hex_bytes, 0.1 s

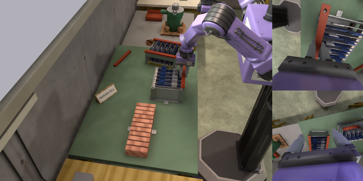R 368 652 1295, 0 100 0, -21 0 -98, 94. L 239 817 1048, 0 100 0, -98 0 17, 18. Base. Camera 944, -1 66 75, 100 2 0

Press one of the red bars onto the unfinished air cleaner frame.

800800800800800800000801802805800800800FFF800800800
